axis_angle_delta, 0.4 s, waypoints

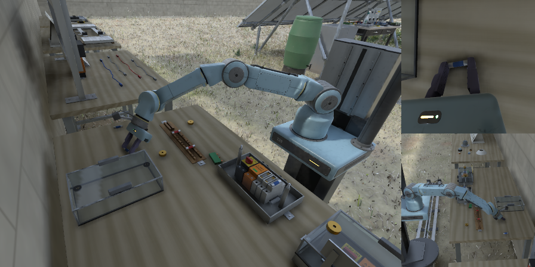R 829 -254 16, 66 18 -73, 26 -97 0, 37. Base. Camera 954 437 524, -46 -69 -56, -85 53 5

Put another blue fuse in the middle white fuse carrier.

position: 0.0 0.0 0.2; rotation: 0.82 -0.45 0.36 0.4; gripper: 2.7
base: 0.0 0.1 0.0
